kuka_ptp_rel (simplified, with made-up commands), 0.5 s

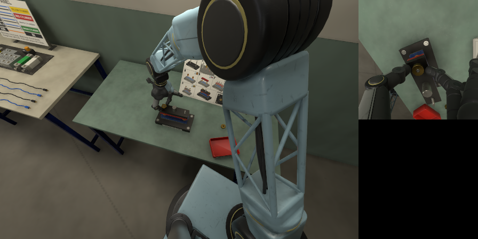R joints -58 33 4 103 -2 44 73, 374 579 144, -1 1 -100, 99 -17 -1, 34, tips 0 -30 176, 30 117 163, 0 27 178, -30 118 163. Torso joints 486. Camera -3 240 821, 43 27 -86, 53 -85 0

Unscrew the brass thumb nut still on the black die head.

PTP_REL {A1 -5.71, A2 0.18, A3 -7.42, A4 -0.17, A5 5.77, A6 0.29, A7 25.93}
GRIP(10.6)
SET_thumb({thumb_x 0.0, thumb_y 6.5, thumb_z -0.9})
SET_index({index_x 0.0, index_y 0.9, index_z -2.2})
SET_middle({middle_x 0.0, middle_y -7.5, middle_z -1.0})
SET_ring({ring_x 0.0, ring_y 1.4, ring_z -2.4})
